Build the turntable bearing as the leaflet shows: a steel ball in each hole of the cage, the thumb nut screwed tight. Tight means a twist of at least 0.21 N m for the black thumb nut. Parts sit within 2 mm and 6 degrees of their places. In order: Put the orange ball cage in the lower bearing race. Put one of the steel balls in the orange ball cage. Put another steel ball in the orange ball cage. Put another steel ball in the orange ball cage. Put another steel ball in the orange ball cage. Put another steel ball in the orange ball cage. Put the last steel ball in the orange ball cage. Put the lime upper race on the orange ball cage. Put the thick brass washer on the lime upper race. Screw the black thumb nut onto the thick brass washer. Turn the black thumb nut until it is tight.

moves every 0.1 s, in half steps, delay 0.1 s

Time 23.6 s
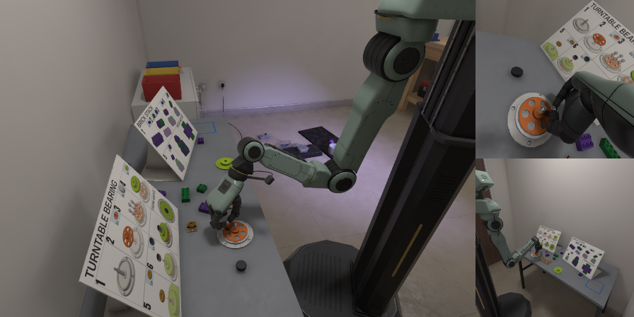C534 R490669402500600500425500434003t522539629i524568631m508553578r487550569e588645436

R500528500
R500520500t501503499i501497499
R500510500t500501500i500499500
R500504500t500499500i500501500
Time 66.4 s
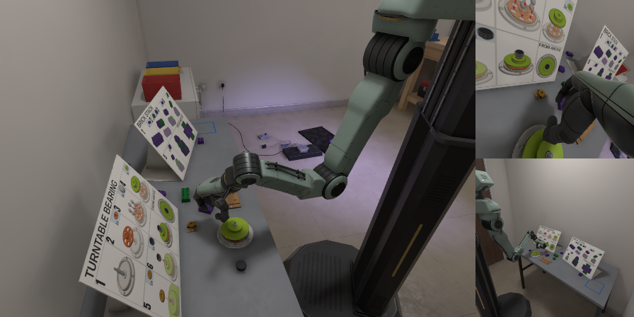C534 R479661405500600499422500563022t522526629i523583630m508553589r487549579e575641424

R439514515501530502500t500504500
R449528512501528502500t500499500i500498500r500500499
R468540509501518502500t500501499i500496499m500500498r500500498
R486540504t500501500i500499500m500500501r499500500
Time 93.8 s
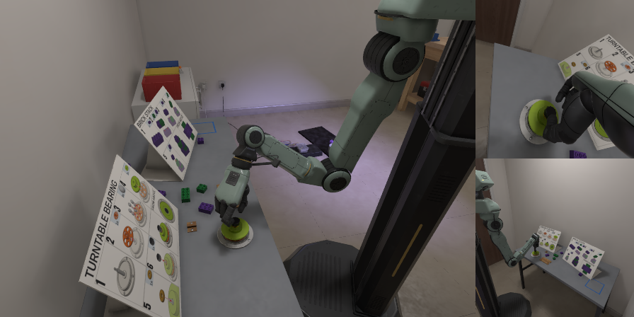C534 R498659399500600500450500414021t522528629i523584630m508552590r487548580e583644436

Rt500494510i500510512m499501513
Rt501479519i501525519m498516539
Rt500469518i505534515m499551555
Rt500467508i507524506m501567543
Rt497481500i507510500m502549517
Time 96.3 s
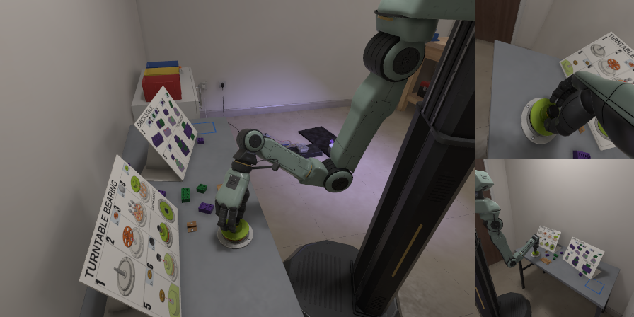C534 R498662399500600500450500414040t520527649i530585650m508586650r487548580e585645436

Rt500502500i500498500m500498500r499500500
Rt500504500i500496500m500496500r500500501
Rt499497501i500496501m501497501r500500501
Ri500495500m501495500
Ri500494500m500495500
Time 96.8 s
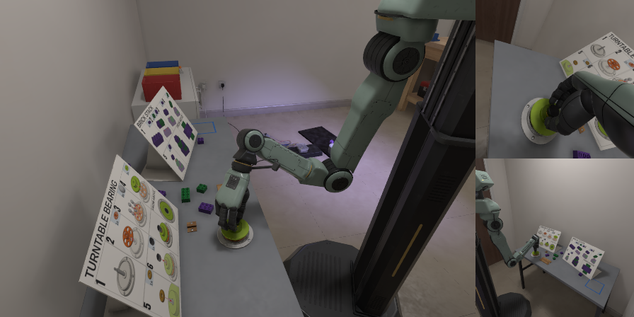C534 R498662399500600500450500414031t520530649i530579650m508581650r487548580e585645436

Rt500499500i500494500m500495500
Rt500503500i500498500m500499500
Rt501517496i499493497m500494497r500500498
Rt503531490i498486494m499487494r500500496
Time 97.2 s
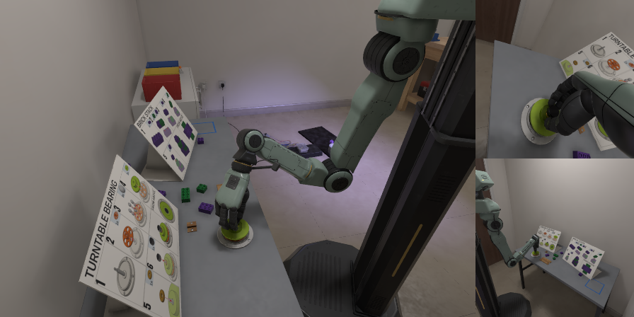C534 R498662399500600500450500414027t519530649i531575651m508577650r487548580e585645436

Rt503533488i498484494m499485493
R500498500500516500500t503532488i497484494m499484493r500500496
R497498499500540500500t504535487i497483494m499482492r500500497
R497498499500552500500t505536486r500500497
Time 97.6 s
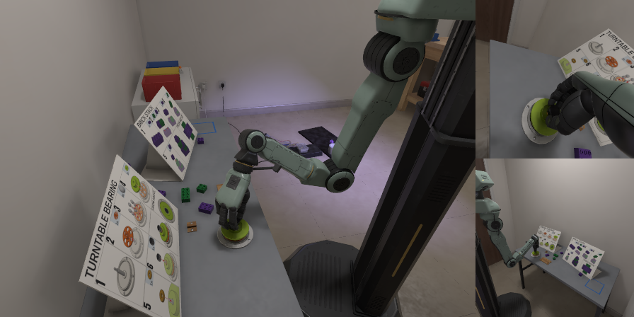C534 R498662399500600500442500419022t519534648i531573649m508576649r487549575e586645436

R498498501501554502500i497483493r500501497
R498498501501556502500r500501497
R498498501500556500500
R498498501500554500500t511535486i496484494r500501497
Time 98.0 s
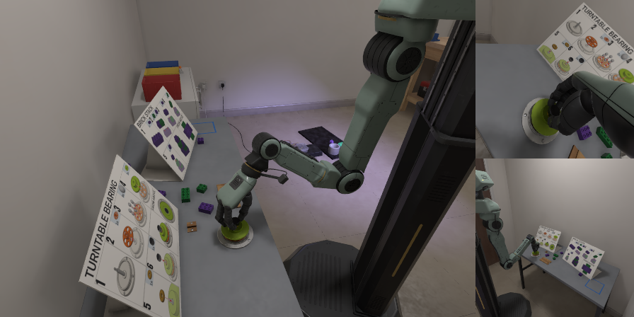C534 R498662399500600500417500445020t515535647i532572649m508576649r486549572e594646436

R498498501501554502500
R498498501501556502500
R498498501500556500500t515535486m499481491r500501498
R498498501500556500500
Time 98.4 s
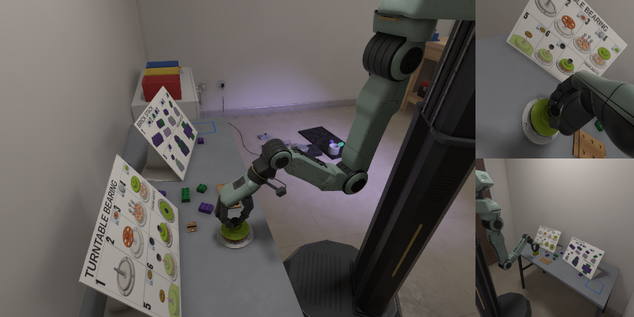C534 R498662399500600500401500488020t511535647i532571649m508577650r486550569e598646436

R498498501502556499500t516531490i497487495m498482492r500501499
R498498501502550499500t508515497i498494498m499491497
R499500503502544499500t499501500i500501500m500499500r500499501
R500500504500540500500t497500499i500503500
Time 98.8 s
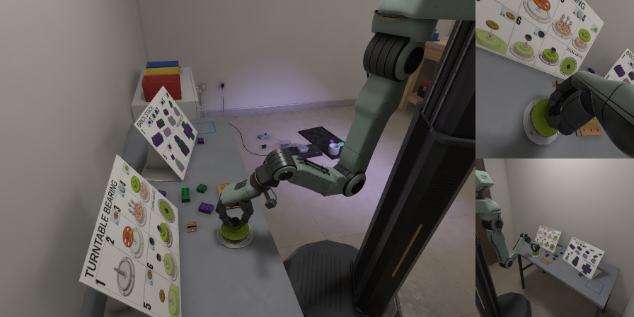C534 R498662398500600500402500522020t515534648i532569648m508578650r486552567e595646433

R500500504500538500500t499500499i500502500m500500499
R501500502501526497500t500500499
R502500499501510497500t500499500i500502500m500502500
Rt502496500i500507500m500505500r500500502
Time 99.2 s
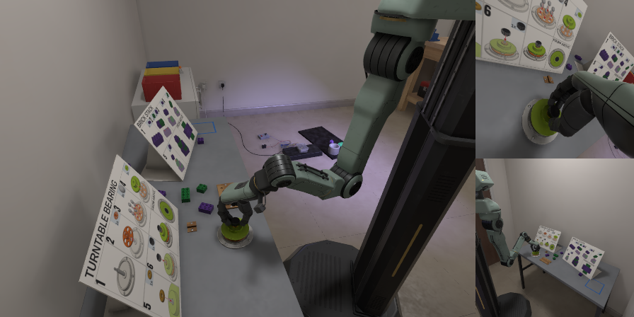C534 R498662399499600500412500547025t511532647i532573649m509579650r486550568e591645429

Rt506493501i500513501m499509500r500499506
Rt506495501i498513501m499506500r500498507
Rt505498501i498506501m500502500r500499507
Rt503500501m500499500r500499505
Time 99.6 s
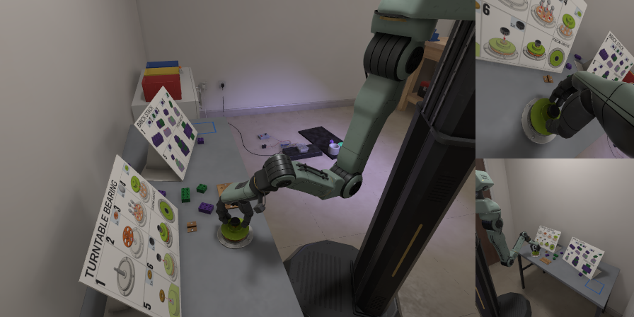C534 R498662399500600500412500547042t517526648i531587650m508587650r487549575e591645429

Ri500498500r500500504
Rm500499500
hold
Rt501500500
R500500500500490500500
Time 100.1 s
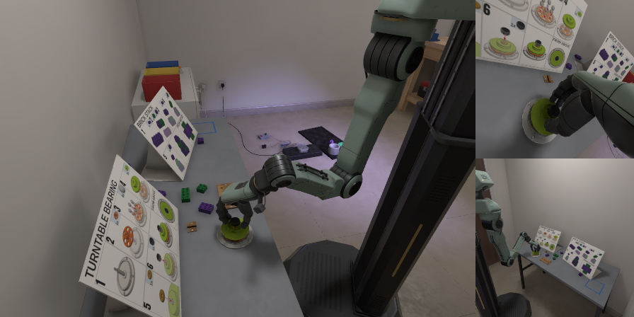C534 R498662399500600500412500547040t519526649i531585650m508586650r487549579e590645429

R501500502500474500500
R502500503500454500500
R501500502500438500500
R501500502498430501500
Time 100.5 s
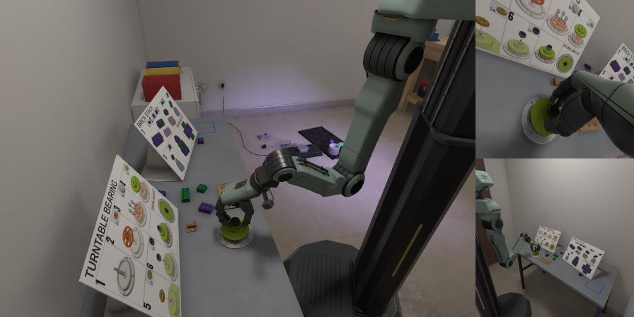C534 R498662399501600500403501523040t519526649i531585650m508586650r487549579e593646432

R498500501498428501500
R498500501498428501500
R500498500498430501500
R500498500498430501500
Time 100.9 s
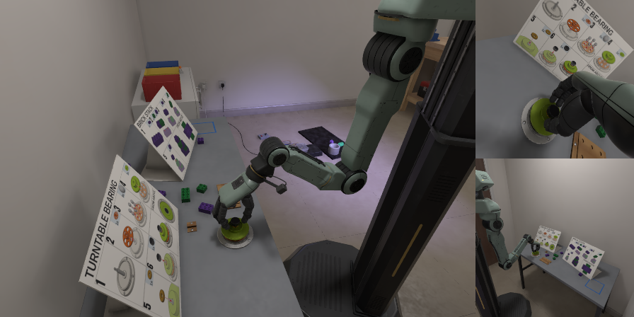C534 R498662399500600500405501468040t519526649i531585650m508586650r487549579e597646436

R498500501500428500500
R499500503500430500500
R498500501498456501500
R500500500499484498500
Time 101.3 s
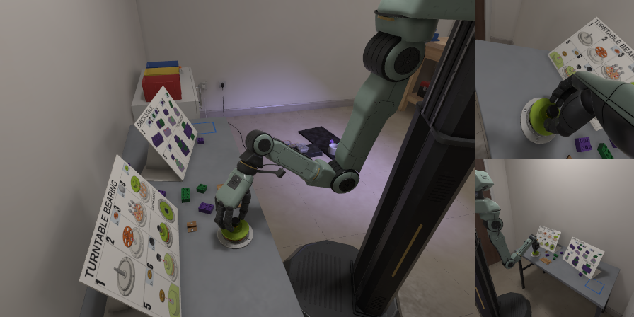C534 R498662399499600500433500426040t519526649i531585650m508586650r487549579e590646436

hold
Rt500502500i500499500m500499500
Rt500505500i500495500m500495500
Rt500505500
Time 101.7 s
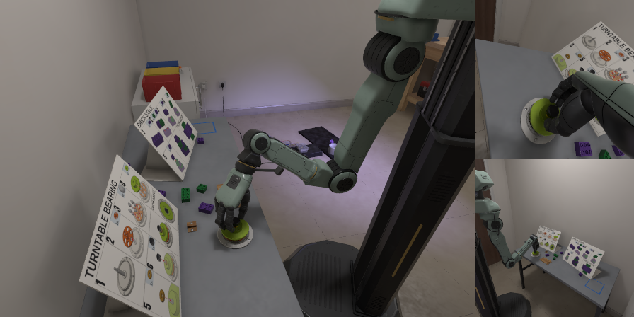C534 R498662399500600500436500424039t519527649i531585650m508585650r487549579e589645436

Rt500505500i500495500m500495500
Rt500505500i500495500m500495500
Rt500499500i500495500m500495500
Rt500499500i500495500m500495500
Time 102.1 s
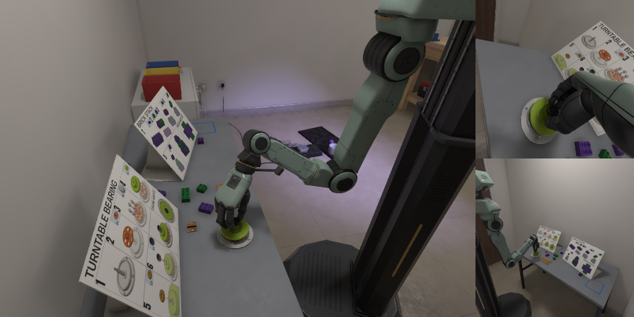C534 R498662399500600500435500424028t519532649i531579650m508579650r487549579e589645436

Ri500495500m500498500
Rt501515497i499494498m500495498r500500499
Rt503530491i498488496m499489495r500500496
R501500502500502500500t505541483i497482492m499482491
R500500500500522500500t504539484i497482493r500500496
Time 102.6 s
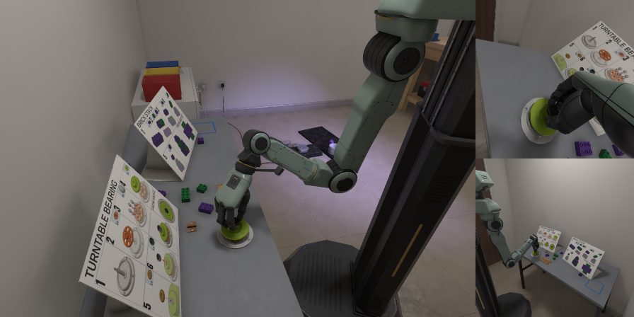C534 R498662399500600500435500424023t519533649i531575650m508575649r487549578e589645436

R499500498500542500500t504539484i497480492m499481491r500500497
R499498498501552502500t506539484i497481493r500500497
R498498501501556502500t510539484r500501497
R498498501500556500500
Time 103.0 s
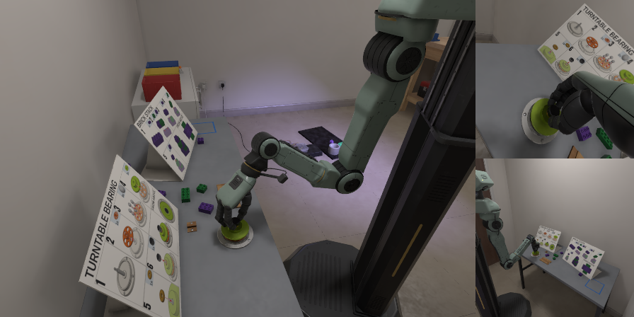C534 R498662399500600500415500448020t512535648i532572649m508576649r487549573e594646436

R498500501500556500500t516539485i496484494m499479491r500501497
R500498500500554500500
R501498497500554500500t520538485i495482493m498482492r500501497
R502498496501556502500
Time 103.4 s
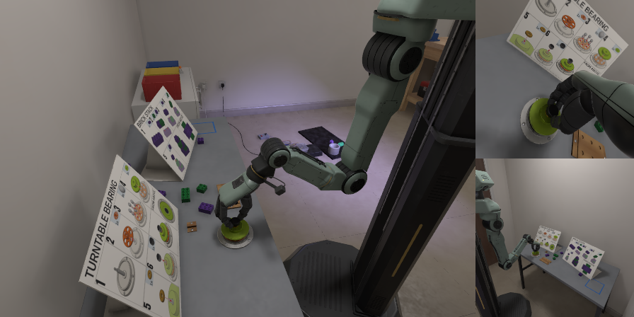C534 R498662400500600499401500487017t507538647i533573649m509574649r486550569e597646436

R503498493500556500500t524537485i495480492r500501498
R503498489499554498500t515534486i497481493m500489494r500501499
R501498486502554499500t512527490i497484494m500493496
R500498484502548499500t505510498i498493498m500499500
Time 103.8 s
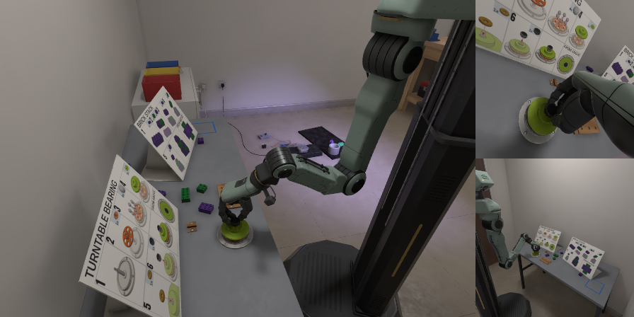C534 R498662401500600499403500524010t507541646i532575650m506565646r486551567e595646434

R501496486499540498500t503495502i499500500m500501501r500499501
R499496487499536498500i500501500m500501500
R500500488501534497500t505495502i500501500
R500502493501522497500i500501500m500498499
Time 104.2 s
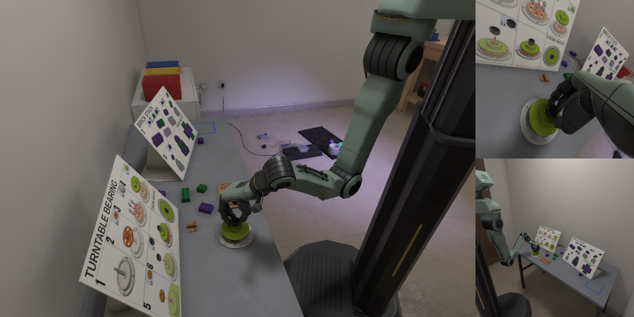C534 R498662400499600500418499557016t503539646i532576650m506572648r486551568e590645429

Rt505498501i500503500m500499499
Rt509494501i500506500m501503499r500499503
Rt513489502i499509500m501510500r500499506
Rt515488501m502513501r500498507
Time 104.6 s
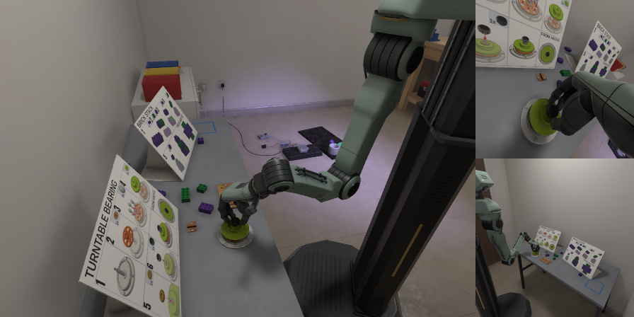C534 R498662399499600500422499562026t509533647i532581650m506576648r487550570e588645427

Rt511492501i499503500m502511501r500499507
Rt503499501m501504501r500499505
Rm500499501
Rt498503500r500500502
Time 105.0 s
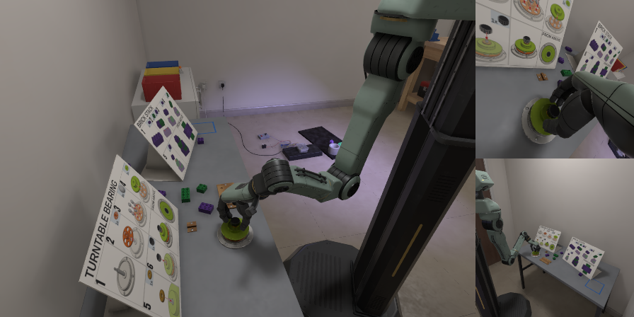C534 R498662399500600500422500562043t521524649i531586650m508588649r487548578e588644427

hold
R500498500t499499500i500501500m500501500
R500484500500492500500t500497500i500503500m500503500
R500468500500484500500
R500452500500476500500
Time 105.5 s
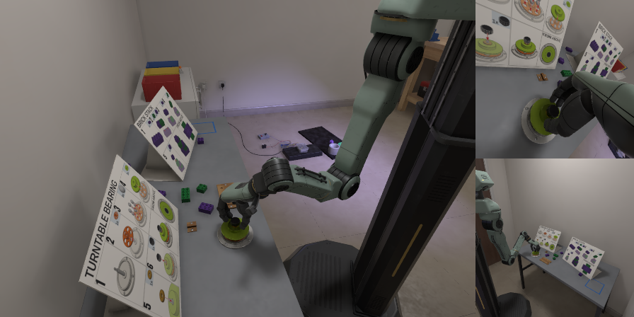C534 R498661399500600500420500560043t519525649i531587650m508587650r487548580e587644427

R503442501500468500500
R508448502500466500500t500496500i500504500m500504500
R515458505500466500500t500493500i500507500m500507500
R517466506500464500500
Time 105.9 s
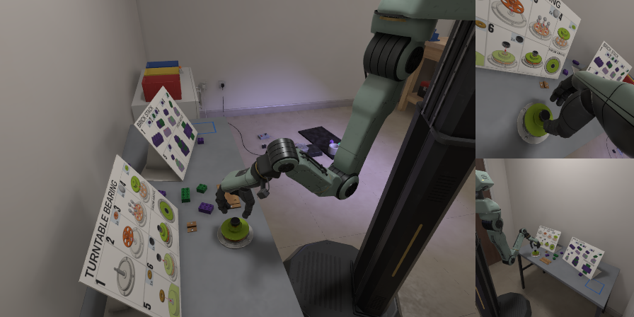C534 R499649399500600500409500541048t520523649i531589650m508590650r487548580e586644427

R518470508500464500500
R518472508500466500500
R518472508499466498500
R518472508499466498500
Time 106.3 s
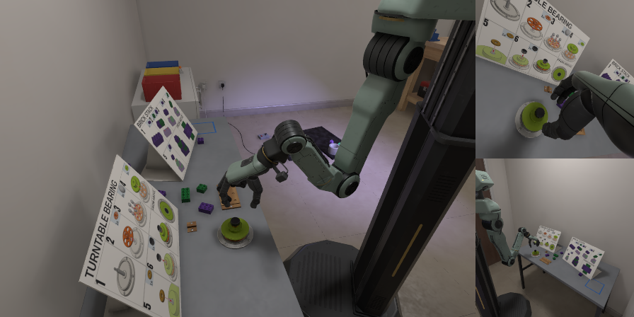C534 R503642401499600500401499515060t519517649i531595650m508596650r487548580e588645430

R518470508500466500500
R520470507500466500500
R518472508500466500500
R515476505499472498500
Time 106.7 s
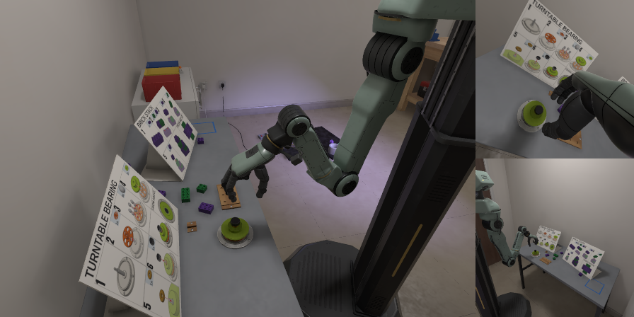C534 R507636402499600500401499488060t519517649i531595650m508596650r487548580e587645431

R512482505499478498500
hold
R501498502500496500500
hold
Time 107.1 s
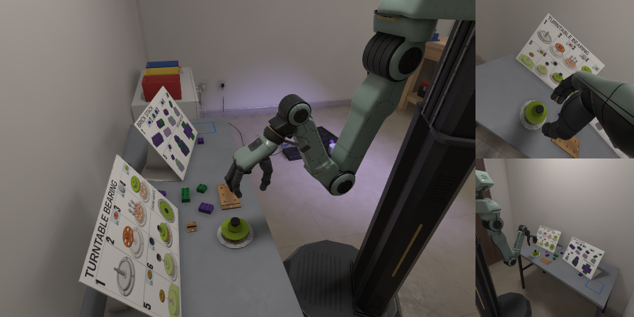C534 R510632403500600500404499472060t519517649i531595650m508596650r487548580e585644432

hold
hold
hold
hold
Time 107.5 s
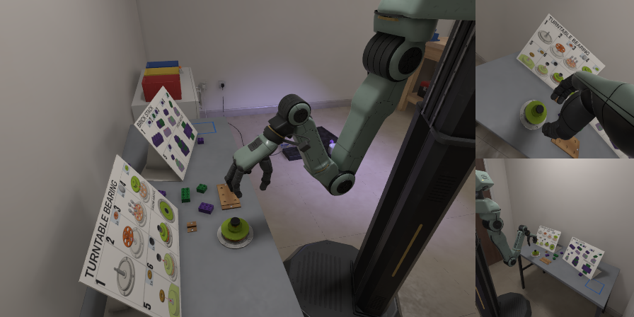C534 R510632403500600500404500471060t519517649i531595650m508596650r487548580e585644432

hold
hold
hold
hold
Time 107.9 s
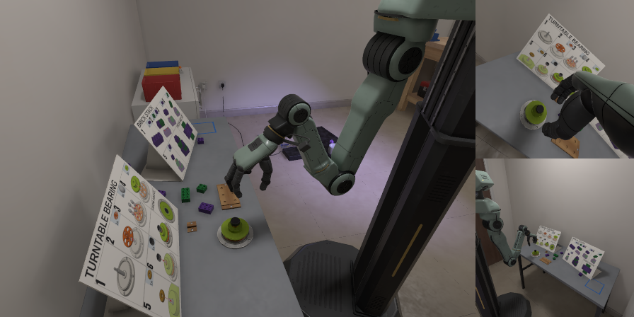C534 R510632403500600500404500471060t519517649i531595650m508596650r487548580e585644432

done
